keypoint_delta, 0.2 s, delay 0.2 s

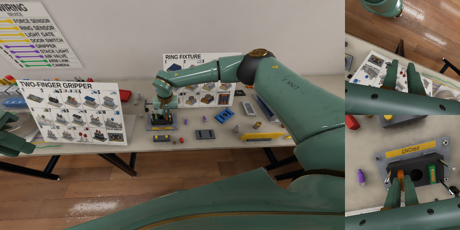R -31 485 369, 1 100 0, -100 1 -4, 9. L -347 255 96, 0 100 0, -97 0 -24, 19. Base. Camera 550, 0 80 61, 100 0 0

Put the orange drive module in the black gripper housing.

R500510500491501500509500501 L500500500 B500500500
